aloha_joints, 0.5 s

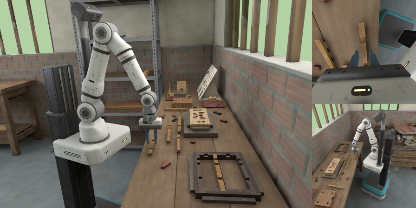R joints -16 14 141 0 25 84, 369 88 45, 0 0 -100, -93 -37 0, 30. Torso joints 438. Base. Camera 934 -837 554, -48 83 -28, 87 48 -5
[-0.279, 0.237, 2.469, 0.002, 0.434, 1.465, 0.28, 0.438, 0.000, 0.000, 0.000]

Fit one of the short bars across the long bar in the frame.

[-0.278, 0.309, 2.478, 0.002, 0.355, 1.464, 0.00, 0.438, 0.000, 0.000, 0.000]
